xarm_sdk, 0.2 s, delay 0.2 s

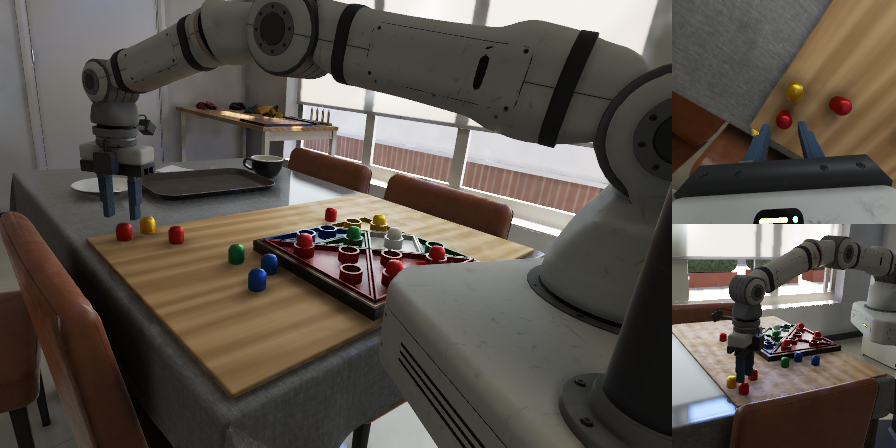R 621 510 64, 0 0 -100, -43 -90 0, 39. Camera -200 398 321, 89 -33 -32, -32 -94 9
arm.set_servo_cartesian([621.2, 509.7, 64.3, 179.8, -0.1, -25.4])
arm.set_gripper_position(301)

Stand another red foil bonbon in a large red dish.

arm.set_servo_cartesian([621.5, 509.7, 58.0, 179.9, -0.1, -25.4])
